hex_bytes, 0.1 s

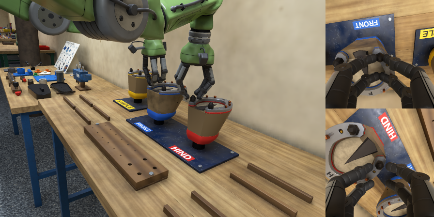R 99 178 662, -1 99 11, -100 0 -9, 21, tips 18 -19 146, 18 18 146, -18 19 147, -18 -19 147. L -17 182 822, 10 99 5, -46 0 89, 8, tips 18 12 146, 18 -12 146, -18 -6 143, -18 5 143. Base. Camera 346, 2 33 94, 100 -6 0

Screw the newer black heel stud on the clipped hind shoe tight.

80182F8037A780752ED4E8008008008008008008008008008008008008007DA7FF8427FFA3DFFF8008008008008008008007F380080080D800800800800
